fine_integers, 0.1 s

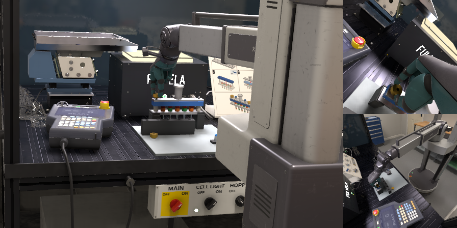R 855 144 132, 0 0 -100, 100 0 0, 1, tips 7 32 122, 22 62 122, 6 35 81, -9 30 75, -17 32 65. Base. Camera -930 640 509, 93 -29 -23, -28 -96 6
85513,14361,13205,-22161,-22235,18,126,680,3211,12221,2171,6199,12247,602,3475,8145,-863,2993,7502,-1731,3205,6480,0,0,0

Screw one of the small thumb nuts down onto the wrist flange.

85530,14364,13199,-22170,-22230,15,0,1828,4753,11631,1842,4941,11846,599,3466,8145,-869,2996,7509,-1720,3212,6409,6,-1,0
